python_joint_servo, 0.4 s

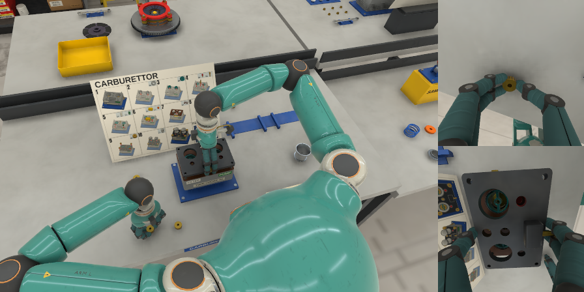R joints 115 51 -71 114 -79 92 109, 409 -48 137, 0 1 -100, -94 34 0, 108, tips 0 -64 146, 12 61 147, -12 61 147. L joints 94 78 -76 138 -95 80 -4, 347 204 18, -1 1 -100, 7 -100 -1, 13, tips 0 15 145, 12 -14 146, -12 -15 146. Torso joints 412. Base. Camera -35 287 932, 45 -40 -80, -60 -80 6
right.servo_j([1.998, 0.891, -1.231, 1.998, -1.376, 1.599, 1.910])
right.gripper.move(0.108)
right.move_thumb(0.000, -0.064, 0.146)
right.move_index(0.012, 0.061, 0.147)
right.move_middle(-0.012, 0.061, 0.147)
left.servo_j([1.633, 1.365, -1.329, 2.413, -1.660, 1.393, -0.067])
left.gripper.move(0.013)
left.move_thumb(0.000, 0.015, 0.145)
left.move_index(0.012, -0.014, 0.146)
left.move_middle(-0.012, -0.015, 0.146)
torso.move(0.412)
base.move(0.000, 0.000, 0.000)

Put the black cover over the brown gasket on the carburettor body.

right.servo_j([1.985, 0.887, -1.239, 2.002, -1.393, 1.589, 1.912])
right.gripper.move(0.093)
right.move_thumb(0.000, -0.037, 0.148)
right.move_index(0.012, 0.040, 0.149)
right.move_middle(-0.012, 0.040, 0.149)
left.gripper.move(0.000)
left.move_thumb(0.000, 0.002, 0.140)
left.move_index(0.012, -0.003, 0.141)
left.move_middle(-0.012, -0.004, 0.141)
